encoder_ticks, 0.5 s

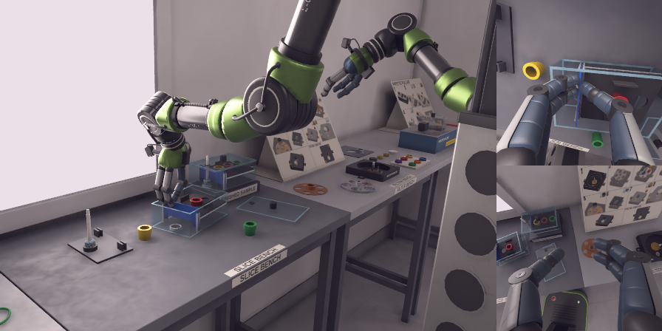R joints 7 -10 132 50 -92 73, 501 -159 331, 67 12 -74, 17 -99 0, 43, tips 0 -31 146, 12 29 147, -12 29 147. L joints 17 12 74 35 -78 95, 549 312 68, 0 10 -100, 47 -88 -9, 0, tips 0 8 145, 12 -7 146, -12 -6 146. Torso joints 758. Camera -434 728 478, 80 -53 -28, -54 -84 4
2128,1940,3552,2619,996,2884,43,0,-31,146,12,29,147,-12,29,147,2239,2186,2885,2442,1159,3131,0,0,8,145,12,-7,146,-12,-6,146,758

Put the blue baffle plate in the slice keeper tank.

2128,1940,3552,2619,996,2884,43,0,-31,145,12,30,147,-12,30,147,2239,2189,2863,2445,1175,3119,0,0,-3,140,12,1,143,-12,3,143,758
